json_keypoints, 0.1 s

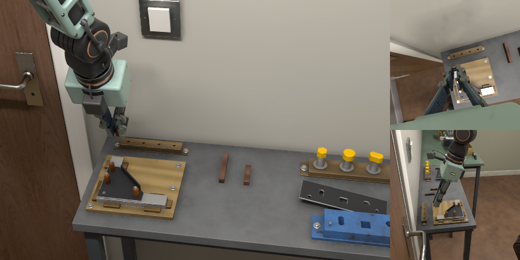R 497 239 103, 28 24 -93, 65 -76 0, 9. Camera 38 -542 829, 49 59 -64, 76 -65 -2
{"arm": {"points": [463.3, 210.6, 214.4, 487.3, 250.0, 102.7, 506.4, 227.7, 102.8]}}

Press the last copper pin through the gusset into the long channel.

{"arm": {"points": [422.4, 177.5, 215.2, 448.5, 213.2, 103.2, 461.6, 198.0, 103.1]}}
